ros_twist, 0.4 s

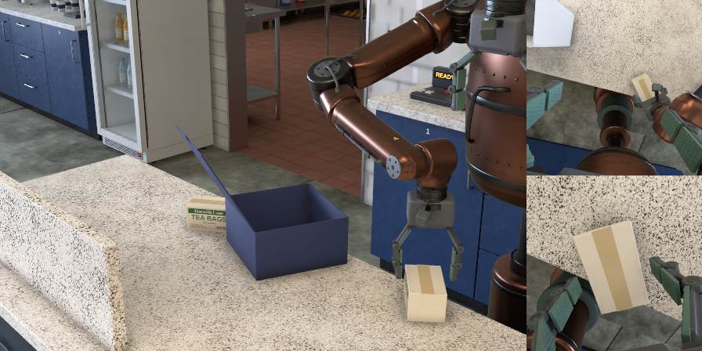R 407 -43 86, -1 0 -100, 67 -74 0, 104. L 501 142 496, 0 0 -100, 0 -100 0, 138. Camera 1625 819 880, -61 -70 -36, -75 66 -2

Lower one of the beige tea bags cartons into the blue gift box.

right_twist: {linear: {x: 0.000, y: -0.001, z: -0.036}, angular: {x: 0.00, y: 0.00, z: 0.00}}
right_gripper: {position: 0.104}
left_twist: {linear: {x: 0.000, y: 0.000, z: 0.000}, angular: {x: 0.00, y: 0.00, z: 0.00}}
left_gripper: {position: 0.138}
